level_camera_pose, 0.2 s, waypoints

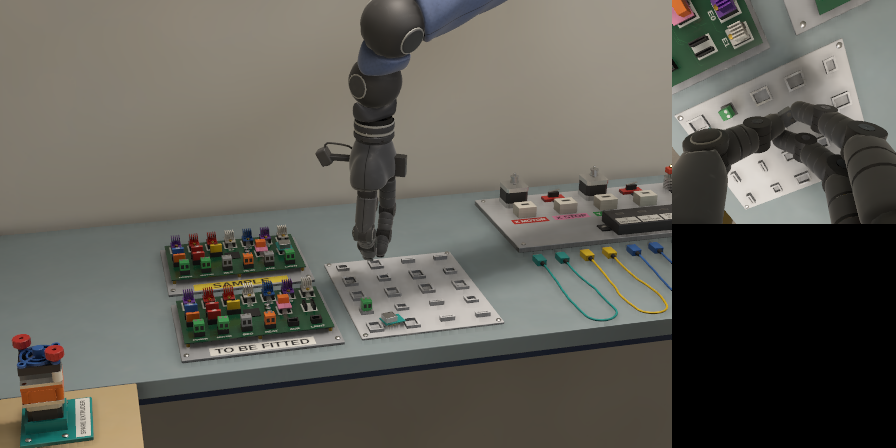R 48 698 1570, -2 100 6, 25 -5 97, 0, tips 0 -10 175, 15 15 178, -15 -1 173. Base. Camera 774, 0 39 92, 100 1 0
R512674642498600506525495597000t500500500i500500500m500500500 B500500500

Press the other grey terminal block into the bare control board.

R503674631497600509528492596000t500527484i500470485m500487493
